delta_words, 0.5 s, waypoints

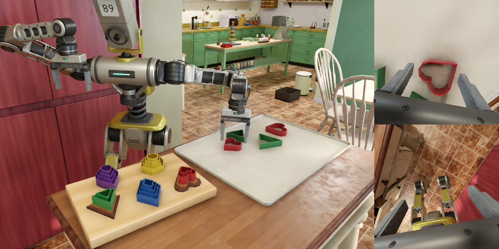R -418 294 1022, 0 100 0, -99 0 16, 110. L 190 498 1013, -4 98 -17, -97 0 23, 81. Base. Camera 546, 0 40 92, 100 -1 0

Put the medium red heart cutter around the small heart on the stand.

L down 25 B500500500
